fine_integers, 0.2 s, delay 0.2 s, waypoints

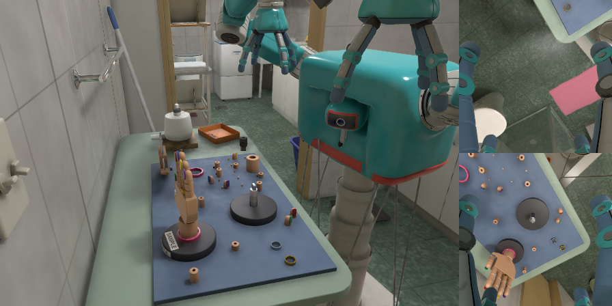R 356 -4 392, 0 0 -100, 0 100 0, 126, tips 0 -73 123, 72 0 123, 0 72 123, -72 0 123. L 433 407 430, 0 0 -100, 0 -100 0, 126, tips 0 73 123, 73 0 123, 0 -73 123, -73 0 123. Base. Camera 774 699 526, -37 -83 -41, -91 41 -1
35584,-442,39187,11,-31384,-23,12610,0,-7255,12322,7236,0,12329,0,7236,12329,-7236,0,12328,43279,40737,42986,31408,11,-29,12610,0,7272,12312,7281,0,12308,0,-7280,12308,-7280,0,12308,0,0,0

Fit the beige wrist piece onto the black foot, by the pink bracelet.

35568,-465,39201,3,-31410,-10,12610,0,-7253,12323,7235,0,12329,0,7235,12329,-7235,0,12329,43370,40701,43018,31416,12,-8,12610,0,7272,12312,7281,0,12308,0,-7280,12308,-7280,0,12308,888,90,-142
